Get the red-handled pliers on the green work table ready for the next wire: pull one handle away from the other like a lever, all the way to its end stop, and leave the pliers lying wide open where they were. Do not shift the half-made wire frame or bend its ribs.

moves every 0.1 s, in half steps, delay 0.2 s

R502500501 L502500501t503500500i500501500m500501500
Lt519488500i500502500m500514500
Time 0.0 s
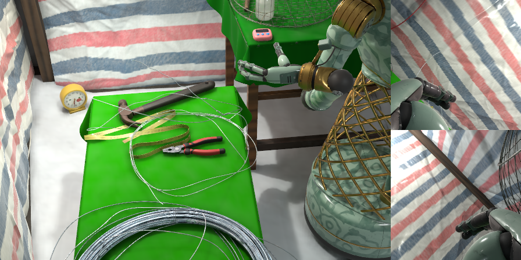C542 R549688634421491440440496580081t513490603i518589604m503590605e625654659 L530693528453497588587481545081t513510603i518411604m503411605e568733536

Lt518481501i500514503m500520500
Lt514467501i501520503m499515502
Lt507464497i502518503m500519497
Lt504462490i501517501m500519496
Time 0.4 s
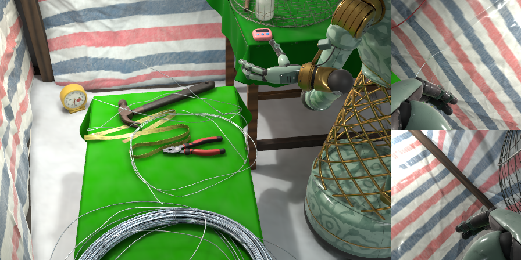C542 R549688634421491440440496580081t513490603i518589604m503590605e625654659 L530693528453497588587481545054t530492605i518423607m503427606e568733536

Lt502463484i500516499m501518494
Lt499467478i499517498m501517492
Lt497473476i499515497m501516491
Lm500515490
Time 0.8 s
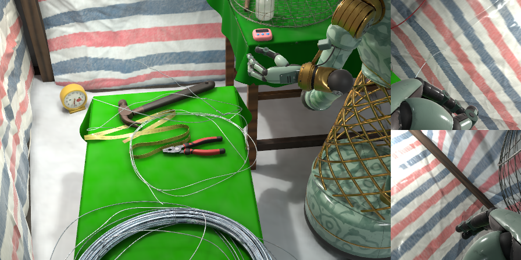C542 R549688634421491440440496580081t513490603i518589604m503590605e625654659 L530693528453497588587481545000t534447591i519445607m504449600e568733536

Lt498492489i499505499m500513489
Lm500512488
Lt499499497m500510487
Lt501500499m501509486
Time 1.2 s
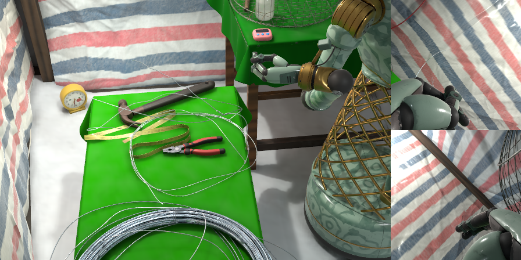C542 R549688634421491440440496580081t513490603i518589604m503590605e625654659 L530693528453497588587481545000t532430573i518454605m504467586e568733536

Lt504500498m500506487
L504498499m500503490
Lm500500492
L504500499t497501502m500498494
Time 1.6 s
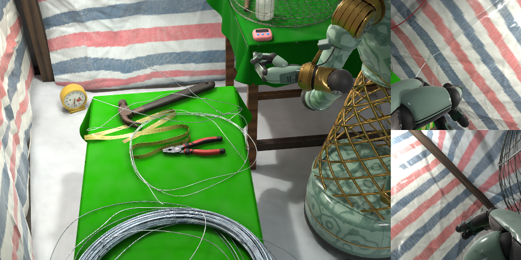C542 R549688634421491440440496580081t513490603i518589604m503590605e625654659 L530693528453497588587481545000t535430571i518454605m504476570e568733536

Lm500498495
Lt497500501m500497495
Lm500497495
L499496498498498501500m500497495
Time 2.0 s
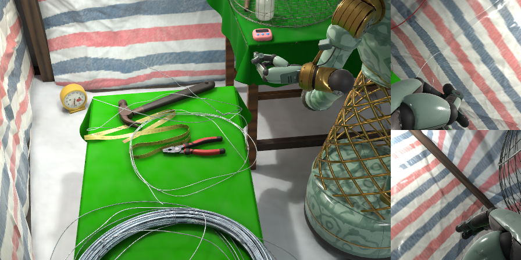C542 R549688634421491440440496580081t513490603i518589604m503590605e625654659 L530693528453497588587481545000t532430573i517454605m504474563e568733536

L481490486491494502500m500497496e509500484
L459486476485488502500m500496496e518502468
L445488468479480502500m500496496e519500462
L438494464475476501500m500497497e514496466
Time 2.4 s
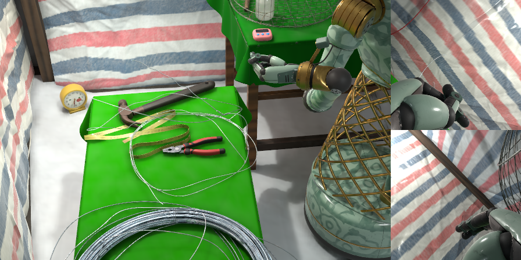C542 R549688634421491440440496580081t513490603i518589604m503590605e625654659 L525692525449502586585485550000t532430572i517454605m504469557e570733532

L438508464473474501500e503496482
L441518465471474500500t499500500e496500499
L452526465471474500500
L460534464471474500500
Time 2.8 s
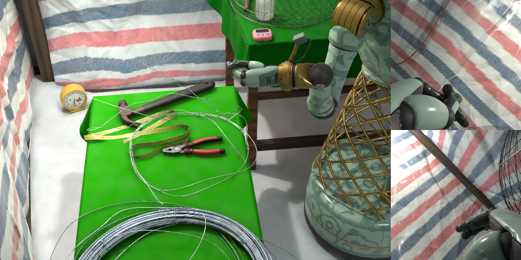C542 R549688634421491440440496580081t513490603i518589604m503590605e625654659 L511694517435519574575497566000t532430572i517454605m504466554e571732527

L469540462470476502500
L477542462468478503500t499500500
L486542463468480503500
L493542465468484503500
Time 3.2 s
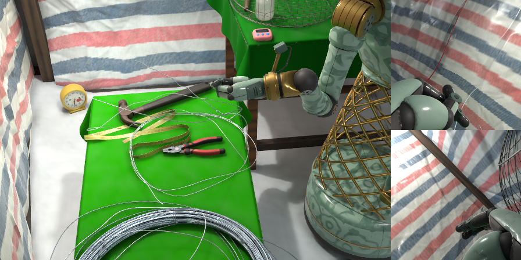C542 R549688634421491440440496580081t513490603i518589604m503590605e625654659 L503703508424533556562514577000t531431573i517454605m504466554e573733531

L499540468465488505500
L504538470463490504500t499500500e543506502
L511536476465494505500e561502484
L515534483465500507500e570496472
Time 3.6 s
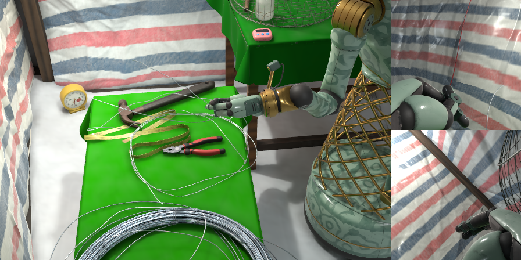C542 R549688634421491440440496580081t513490603i518589604m503590605e625654659 L501712500418543538554536576000t531431573i517454605m504466554e580735533

L515530490467506507500e574488459
L516526496467508505500e589466428
L516524502470510504500e599430393
L517526507474514505500
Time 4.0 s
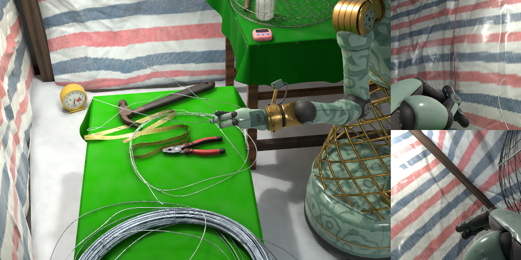C542 R549688634421491440440496580081t513490603i518589604m503590605e625654659 L504719497417548529554557562000t531431573i517454605m504466554e598731522

L518530509474518503500e542372373
L521534514473520501500e507386402
R502500501 L520534524473524501500e491430445
L519534528473526499500e490472478
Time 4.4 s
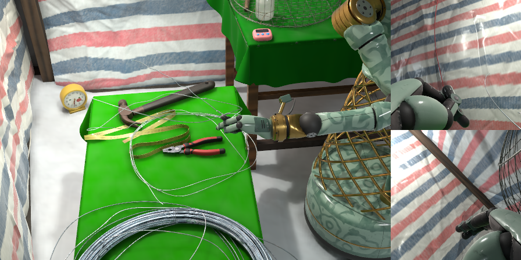C542 R549688634421491440440496580081t513490603i518589604m503590605e625654659 L508726500420553529560569541000t531431573i517454605m504466554e609707497

L518534530476528497500e492492491
L517536530478528496500e490496493
L516536532478530496500e486496492
L515538533479530494500e482496491
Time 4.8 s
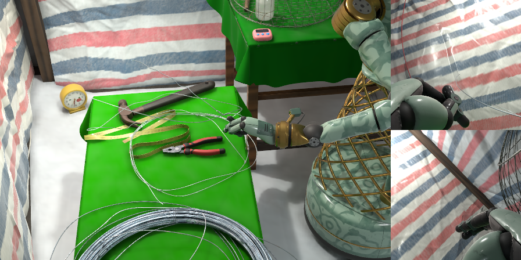C542 R549688634421491440440496580081t513490603i518589604m503590605e625654659 L512735506427560534567573514000t531431573i517454605m504466554e607703494

L512538532479530494500e478496490
L510536530479530494500e474496488
L510536530479530492500e470494487
L508536529479530492500e468496489
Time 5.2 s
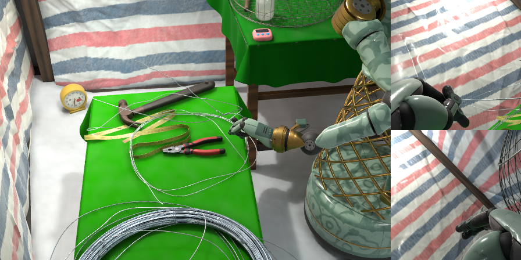C542 R549688634421491440440496580081t513490603i518589604m503590605e625654659 L515744514438569539570570487000t531431573i517454605m504466554e603703492

L505536526479530494500e467500491
L502534523479528494500e465502492
L498530520479526494500e464500494
L495524517478524496500e464498494
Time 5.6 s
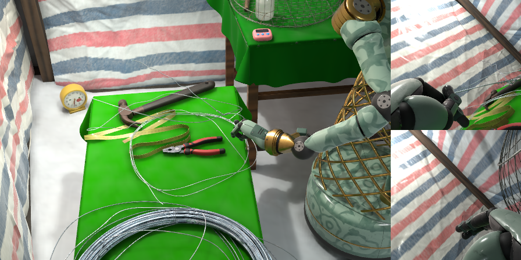C542 R549688634421491440440496580081t513490603i518589604m503590605e626654659 L516752520451578539567562460000t531431573i517454605m504466554e596703490

L497516512484518498500e474500497
hold
hold
L500502500
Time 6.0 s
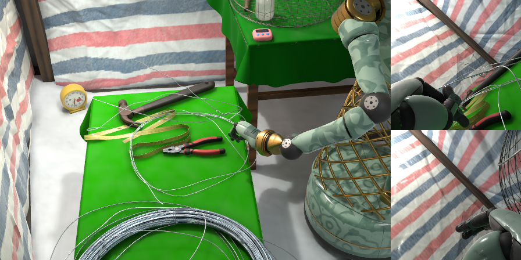C542 R549688634421491440440496580081t513490603i518589604m503590605e626654659 L515756522458583537563556445000t531431573i517454605m504466554e591703490

L493512504
L483524508501500502500e485532517
L476532512503500503500e482548526
L470534517503498503500e479556536
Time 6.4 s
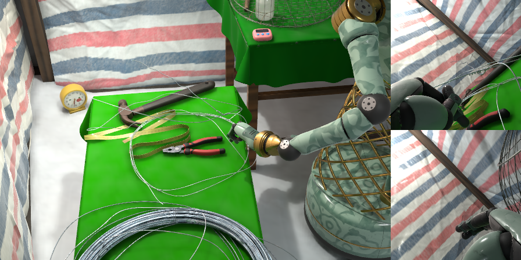C542 R549688634421491440440496580081t513490603i518589604m503590605e625654659 L513759523457583537562556446000t531431573i517454605m504466554e589706491

L466528524e478552540
L465520529501500502500e475544538
L469516529e474534534
L473516523499500498500e475526530
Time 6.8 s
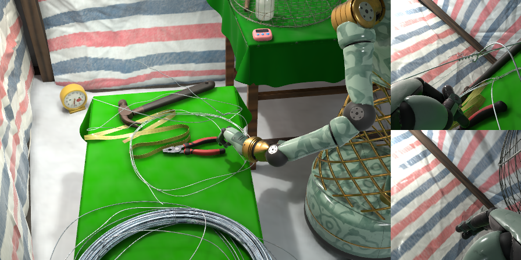C542 R549688634421491440440496580081t513490603i518589604m503590605e626654659 L505766528456581539561559447000t531431573i517454605m504466554e584718500

L479518517495500495500e478520525
L487518509493500494500e482514518
L493516504493498494500e486508513
L495512503495498495500e487504509
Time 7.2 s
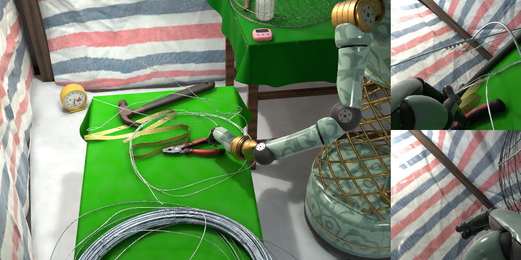C542 R549688634421491440440496580081t513490603i518589604m503590605e626654659 L500770532458583536563555445000t531431573i517454605m504466554e579722505

L498506501e491502504
Le496502501
hold
hold
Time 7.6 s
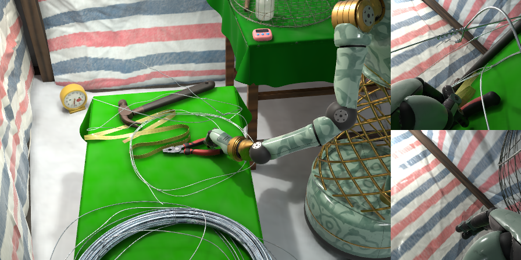C542 R549688634421491440440496580081t513490603i518589604m503590605e626654659 L499772532460585534565552445000t531431573i517454605m504466554e578723506

L496498491
L492498483
L494498477498496499500e494504507
L495498474498492499500e502508509
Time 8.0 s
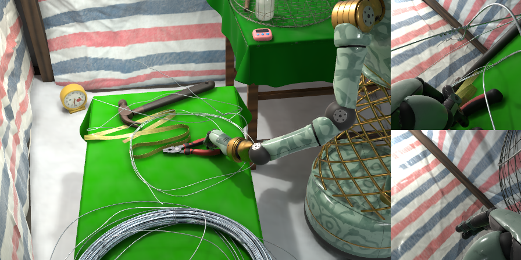C542 R549688634421491440440496580081t513490603i518589604m503590605e626654659 L498772530460585534565552445000t531431573i517454605m504466554e577723506

L496498472498488499500e502506509
L496498472498488499500i501501500e502506509
L494500471499486498500i501502500e500506508
L491500473499486498500e497506510
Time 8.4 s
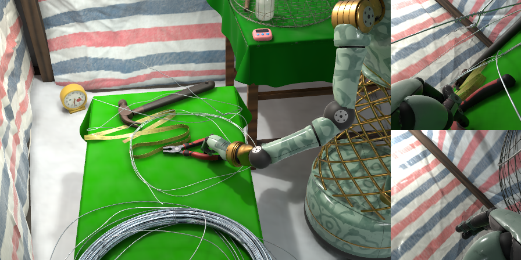C542 R549688634421491440440496580081t513490603i518589604m503590605e626654659 L497772524459586530569551449000t531431573i518454605m504466554e577724508

L490498476498488499500i501503499e493504509
L489500480498490499500i500504499e492502506
L490500485498492499500i499504498e492502506
L493498490498494499500e495504505
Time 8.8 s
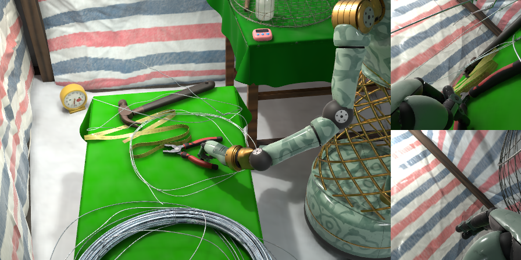C542 R549688634421491440440496580081t513490603i518589604m503590605e625654659 L494772519457587526574550455000t531431573i519455605m504466554e576725510

L497498495i498502498e497502503
L501498498500498500500i499499500
Li499496501
Lt499499500i500494502
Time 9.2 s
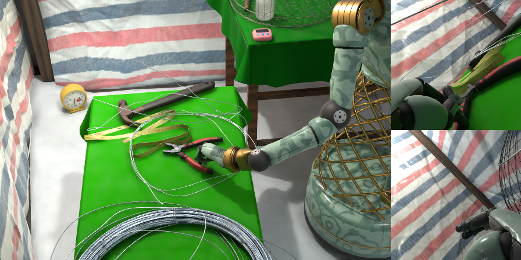C542 R549688634421491440440496580081t513490603i518589604m503590605e626654659 L493772517457587524576549457000t531431573i517457604m504466554e576726510

Li502493503
Li503496502
L504498501t499500500i504499501
L507486504503500503500i501503499
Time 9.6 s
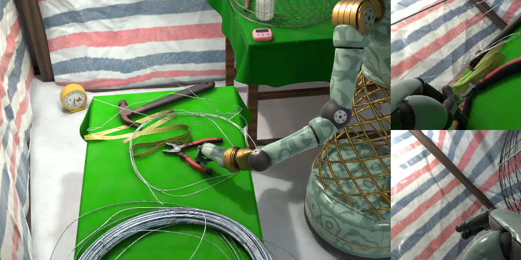C542 R549688634421491440440496580081t513490603i518589604m503590605e626654659 L493772517457587524576549458000t531430573i518450607m504466554e576726510

L515474506504500507500i499504499
L530466496504500507500
L546462484504500507500i499502499
L558456473
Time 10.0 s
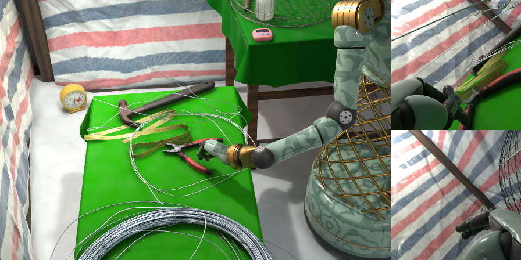C542 R549688634421491440440496580081t513490603i518589604m503590605e626654659 L498766517453585526574553459000t531431574i518453606m504466554e582726509

L566452465
L564448464
L557442468
L546442476501502498500
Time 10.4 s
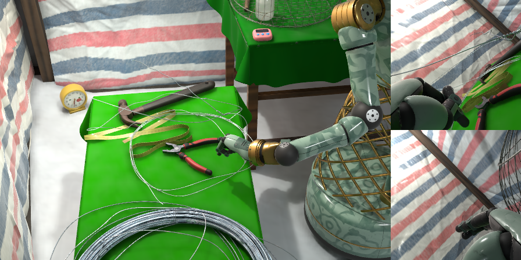C542 R549688634421491440440496580081t513490603i518589604m503590605e626654659 L510756510452584526573555459000t531431573i517454605m504466554e596721505

L537444481499500496500
L527454487
L520464489499502498500
L512480495
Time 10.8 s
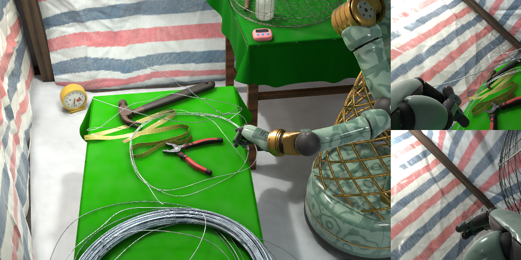C542 R549688634421491440440496580081t513490603i518589604m503590605e625654659 L518744506454585525574553459000t531431573i517454605m504466554e605714501

L504494499
hold
hold
Lt494530526i500485500m500499528
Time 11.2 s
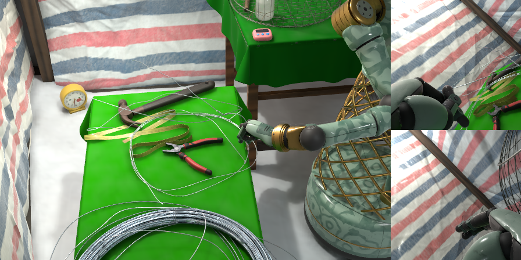C542 R549688634421491440440496580081t513490603i518589604m503590605e625654659 L520742505455586525575552458000t531431573i517454605m504466554e606713500

Lt487556531i500478501m499466551
Lt488559527i500474501m499453546
Lt488549511i500471499m499453523
Lt492533501i500479499m500474505
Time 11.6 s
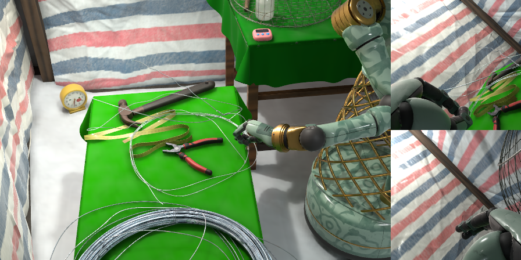C542 R549688634421491440440496580081t513490603i518589604m503590605e625654659 L520742505455586525574552458022t521474603i517434606m504444601e606713500

Lt494522498m500483500
Lt497513497i500495499
Li500497499
hold
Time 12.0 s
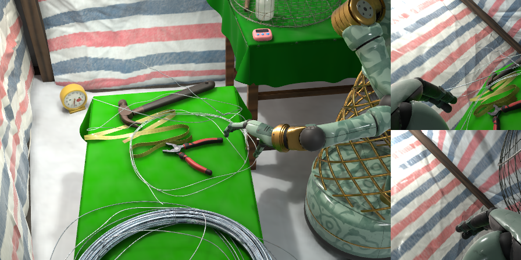C542 R549688634421491440440496580081t513490603i518589604m503590605e625654659 L520742505455586525574552458081t513508604i517413605m503413606e606713500

Lm500499500
hold
hold
hold
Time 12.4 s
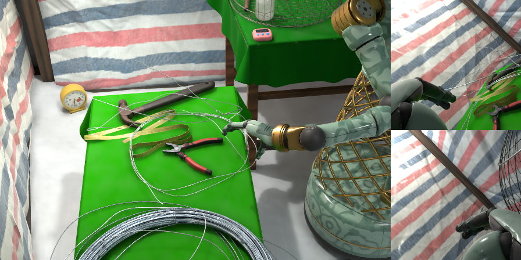C542 R549688634421491440440496580081t513490603i518589604m503590605e625654659 L520742505455586525574552458081t513510603i518411604m503411605e606713500

hold
hold
hold
hold
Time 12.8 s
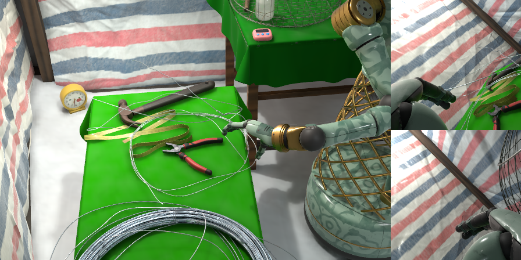C542 R549688634421491440440496580081t513490603i518589604m503590605e625654659 L520742505455586525574552458081t513510603i518411604m503411605e606713500

hold
hold
hold
hold
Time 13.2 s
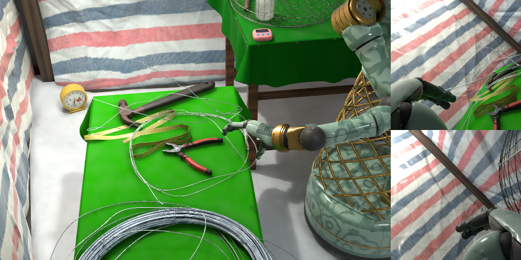C542 R549688634421491440440496580081t513490603i518589604m503590605e625654659 L520742505455586525574552458081t513510603i518411604m503411605e606713500

hold
hold
hold
hold
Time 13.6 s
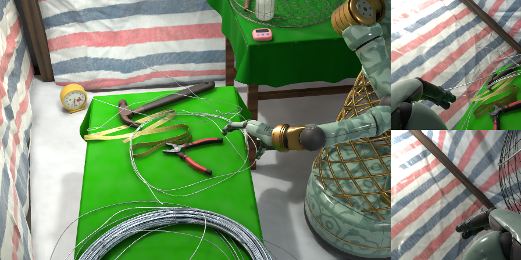C542 R549688634421491440440496580081t513490603i518589604m503590605e625654659 L520742505455586525574552458081t513510603i518411604m503411605e606713500

hold
hold
hold
hold
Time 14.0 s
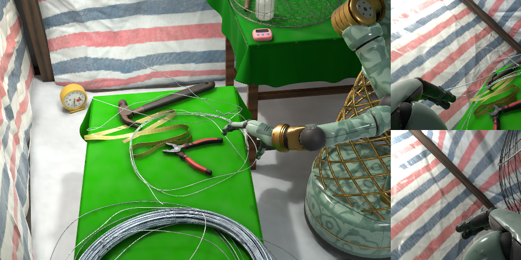C542 R549688634421491440440496580081t513490603i518589604m503590605e625654659 L520742505455586525574552458081t513510603i518411604m503411605e606713500

hold
hold
hold
hold
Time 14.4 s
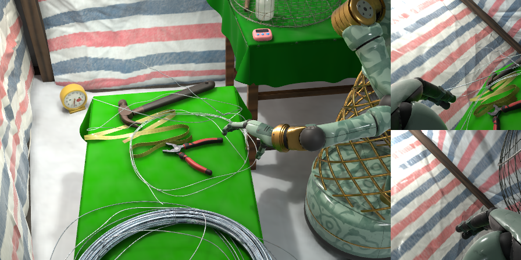C542 R549688634421491440440496580081t513490603i518589604m503590605e625654659 L520742505455586525574552458081t513510603i518411604m503411605e606713500

hold
hold
hold
hold
